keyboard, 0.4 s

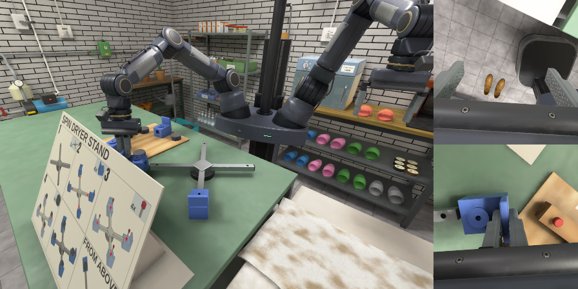R -303 352 561, 0 98 -20, -100 -1 0, 8. L 473 182 527, 0 100 0, -92 0 39, 110. Base. Camera 1250, 1 48 88, 100 -2 0

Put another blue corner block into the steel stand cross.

R> d5 f11 x8
